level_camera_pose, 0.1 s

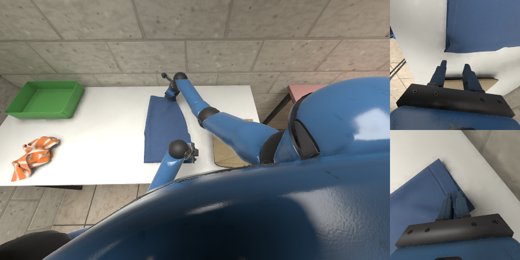R -189 726 637, -49 84 22, 42 0 91, 13. L -8 706 213, 24 95 19, 0 -20 98, 40. Base. Head -22 63. Camera 779, 0 89 45, 100 0 0
R453682409451584522542500591013 L498676303524595519500480598040 B500500500 E500500

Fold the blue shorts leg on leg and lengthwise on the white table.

R453686409451584523542500591013
